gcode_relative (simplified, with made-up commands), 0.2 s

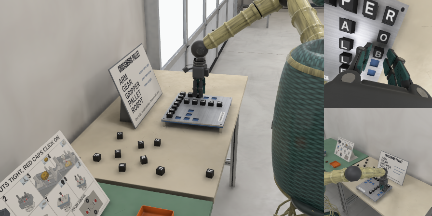R 708 -440 72, 0 1 -100, 24 -97 -1, 42. Base. Camera -72 1139 833, 49 -76 -43, -85 -52 -4

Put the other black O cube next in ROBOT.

G91 G1 X1.2 Y6.7 Z25.5 A0.0 B0.1 C-1.0 S42.1
